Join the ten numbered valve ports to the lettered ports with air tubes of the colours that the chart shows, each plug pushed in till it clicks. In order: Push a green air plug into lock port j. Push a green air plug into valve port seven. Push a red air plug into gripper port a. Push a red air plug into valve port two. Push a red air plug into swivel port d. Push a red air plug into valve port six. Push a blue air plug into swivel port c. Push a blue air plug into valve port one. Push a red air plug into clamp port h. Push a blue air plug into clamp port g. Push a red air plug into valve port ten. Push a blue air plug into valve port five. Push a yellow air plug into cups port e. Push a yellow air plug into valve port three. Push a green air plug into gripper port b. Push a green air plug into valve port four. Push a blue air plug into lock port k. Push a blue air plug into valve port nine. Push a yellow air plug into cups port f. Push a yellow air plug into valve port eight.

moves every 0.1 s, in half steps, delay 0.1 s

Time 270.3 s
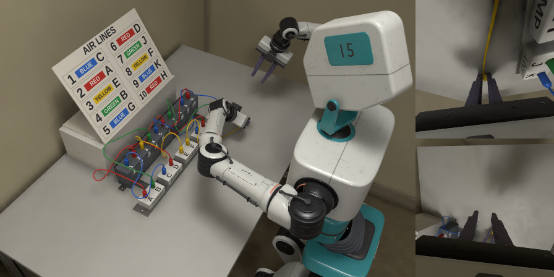C546 R549759578470594517582534454036e644708567 L538793551543574553422500563014e502727442

L494444498503504514500
L481418489507512532500
L464410478512520550500
L450416473511524558500
L445428470507526561500
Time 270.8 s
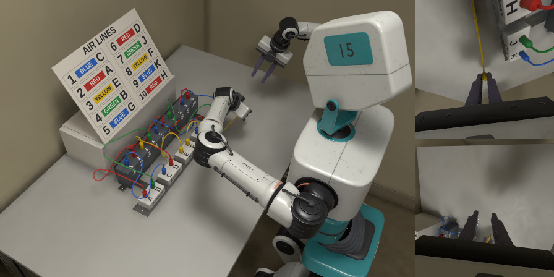C546 R549759578470594517582534454036e644708567 L533778548529579554430479569014e499710440

L439442473503528563500
L434450477500528563500
L428460485496528563500e525438495
L424470491492528562500e528452505
L421480499487528561500e531466514
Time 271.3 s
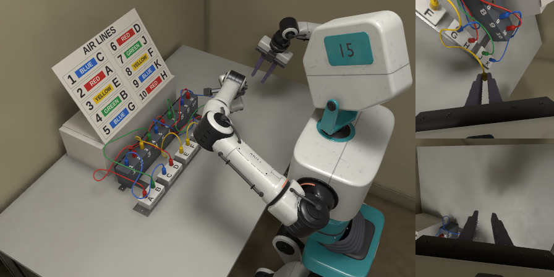C546 R549759578470594517582534454036e644708567 L516762542494584554474447581014e503688434

L417488504483526561500e531480521
L415492507480526561500e531492529
L414494509477526559500e532500531
L408494510473524557500e524516533
L404496512471522557500e510540531
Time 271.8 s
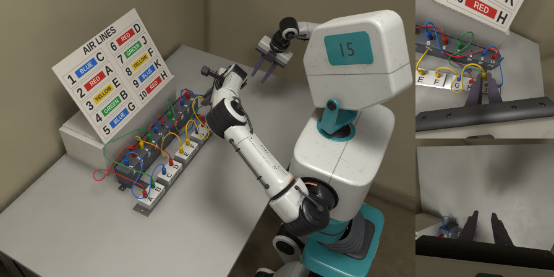C546 R549759578470594517582534454036e644708567 L493758543460579546525461589014e511684440

L403506511469520552500e497564532
L407518512472516544500e494574530
L437534508484510528500e491566520
L472544502
L492530502
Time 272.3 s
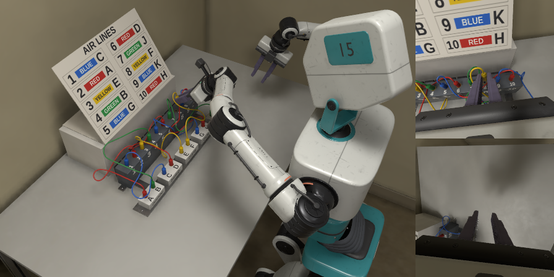C546 R549759578470594517582534454036e644708567 L469762546436567537549500587014e511699448

hold
hold
L501502498
hold
hold
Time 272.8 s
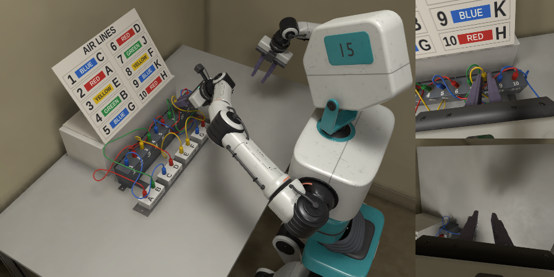C546 R549759578470594517582534454036e644708567 L468766546435567537549500587014e510702448

L501510498
L501522498
L501524498
L503516499
L503510499498500499500
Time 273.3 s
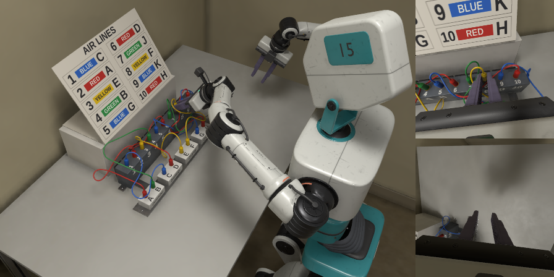C546 R549759578470594517582534454036e644708567 L468769546435566537549499587014e510703449

hold
hold
L504516498
L504526498e494522501
L504530498e493528503
